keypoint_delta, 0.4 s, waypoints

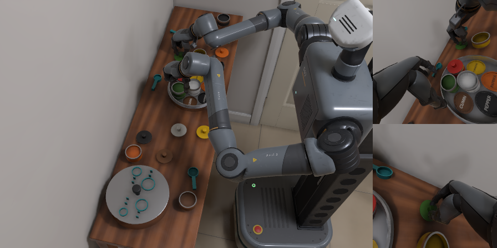R -21 1183 1168, -1 100 0, -85 -1 53, 5, tips 17 30 124, 24 58 126, 6 44 74, -13 40 67. L -31 1107 935, -1 100 -1, 69 0 -72, 52, tips 16 1 124, 28 -91 125, 6 -44 70, -13 -41 62. Base. Camera 1209, 0 83 56, 100 0 0

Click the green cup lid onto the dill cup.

R500498498495499502503499498t502515495i499486494m500500497r500500497 L507496403497500502503501496t500498500i500499500m500500505r500501504 B500500500
